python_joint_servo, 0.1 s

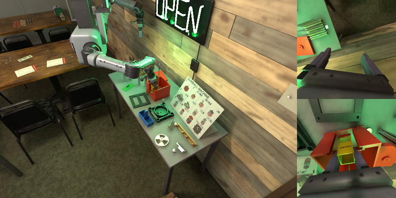R joints 89 34 -108 102 -61 -14 130, 505 -130 844, 21 11 -97, -45 89 0, 43. L joints -12 122 4 107 -71 27 117, 395 506 1053, 0 0 -100, 0 100 0, 94. Torso joints 387. Base. Camera 398 -1336 1854, 3 72 -70, 100 -5 0
right.servo_j([1.555, 0.585, -1.891, 1.784, -1.067, -0.236, 2.267])
right.gripper.move(0.043)
left.servo_j([-0.213, 2.133, 0.075, 1.873, -1.231, 0.470, 2.038])
left.gripper.move(0.094)
torso.move(0.387)
base.move(0.000, 0.000, 0.000)

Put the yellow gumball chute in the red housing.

right.servo_j([1.544, 0.583, -1.894, 1.778, -1.058, -0.245, 2.261])
right.gripper.move(0.034)
